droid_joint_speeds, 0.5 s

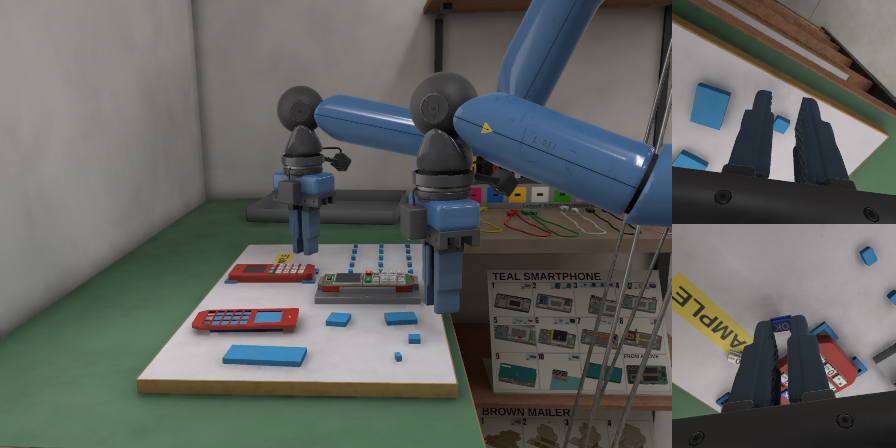R joints -6 18 84 0 -103 -54, 546 -163 54, 0 0 -100, -87 50 0, 12. L joints -20 -11 122 0 -111 40, 340 122 67, 0 0 -100, -35 94 0, 20. Torso joints 731. Base. Camera 385 833 322, 11 -97 -22, -99 -10 -3

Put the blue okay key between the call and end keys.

[-0.45, -0.25, 0.42, 0.00, -0.17, 1.83, 0.90, 0.00, 0.00, 0.00, 0.00, 0.00, 0.00, 0.78, 0.000, 0.000, 0.000, 0.000]
